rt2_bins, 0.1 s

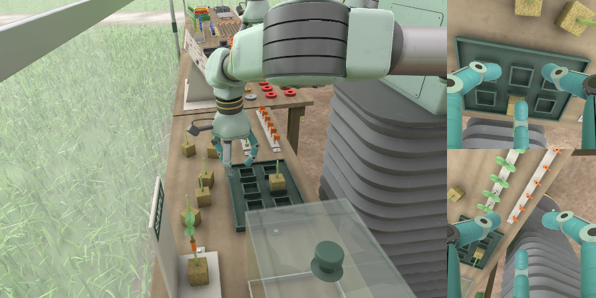R 352 -347 291, 0 0 -100, -100 -1 0, 54, tips 0 -35 146, 30 18 147, -30 18 147. L 477 1 113, -1 1 -100, 65 -76 -1, 53, tips 0 35 146, 30 -17 146, -30 -18 146. Base. Camera 520 596 539, -3 -84 -54, -99 8 -7

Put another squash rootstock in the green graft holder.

0 128 128 128 128 128 128 159 128 128 128 128 128 128 128 128 128 136 129 129 128 127 116 159 128 128 128 128 128 128 128 128 128 128 128 128
